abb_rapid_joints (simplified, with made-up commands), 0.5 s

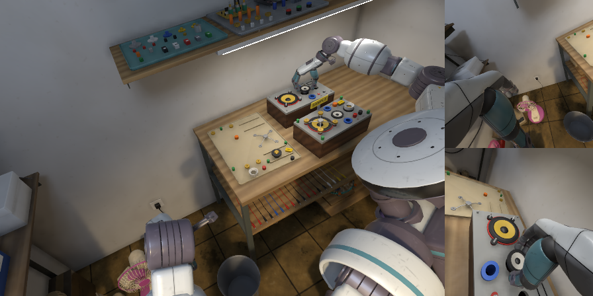R joints 132 74 -85 77 107 -68 -31, 786 -601 145, -1 -1 -100, 85 52 -1, 51, tips 22 21 153, 34 93 154, 9 93 155. L joints 39 82 40 129 88 -99 33, 513 456 293, 0 0 -100, -100 0 0, 119, tips 21 14 152, 30 -130 154, 6 -130 154. Torso joints 270. Base. Camera 130 503 944, 59 -42 -69, -69 -71 -16
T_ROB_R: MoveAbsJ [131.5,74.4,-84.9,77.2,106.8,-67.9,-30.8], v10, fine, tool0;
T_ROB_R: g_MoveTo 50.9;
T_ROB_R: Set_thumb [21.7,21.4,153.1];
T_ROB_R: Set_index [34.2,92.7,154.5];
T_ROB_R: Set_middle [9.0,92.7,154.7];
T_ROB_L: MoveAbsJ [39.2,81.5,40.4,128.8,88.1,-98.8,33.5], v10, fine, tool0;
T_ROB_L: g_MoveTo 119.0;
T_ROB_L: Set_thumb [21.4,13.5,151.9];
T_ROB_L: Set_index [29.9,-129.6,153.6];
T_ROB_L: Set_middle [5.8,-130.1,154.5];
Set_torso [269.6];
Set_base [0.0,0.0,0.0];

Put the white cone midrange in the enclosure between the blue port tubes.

T_ROB_R: MoveAbsJ [130.2,74.6,-84.9,77.4,106.9,-66.7,-31.2], v30, fine, tool0;
T_ROB_R: g_MoveTo 36.0;
T_ROB_R: Set_thumb [22.5,32.9,152.2];
T_ROB_R: Set_index [33.5,86.8,153.7];
T_ROB_R: Set_middle [8.9,86.5,153.3];
Set_base [0.2,0.0,0.0];
